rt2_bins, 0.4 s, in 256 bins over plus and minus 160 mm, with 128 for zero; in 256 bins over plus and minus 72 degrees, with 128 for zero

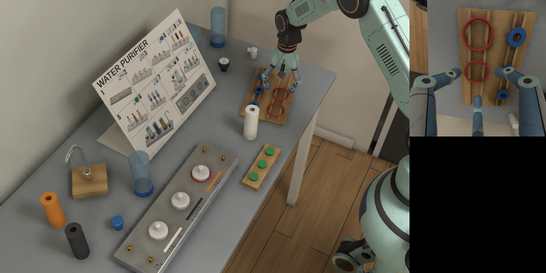R 469 -297 64, 0 1 -100, 96 -26 0, 69, tips 0 -42 147, 37 21 146, -37 21 147. Base. Camera 83 899 1189, 33 -58 -75, -87 -49 0

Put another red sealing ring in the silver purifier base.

0 128 127 127 128 128 128 130 128 128 128 128 128 128 128 128 128 128 128 128
